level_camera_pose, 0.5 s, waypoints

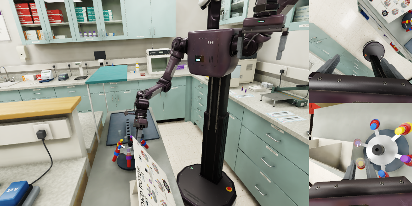R -121 533 802, -15 84 -52, -39 43 81, 24. L 354 75 600, 0 100 0, -72 0 70, 110. Base. Camera 684, -2 36 93, 100 5 0
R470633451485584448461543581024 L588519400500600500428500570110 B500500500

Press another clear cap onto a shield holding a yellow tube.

R472635451476581446461543581016
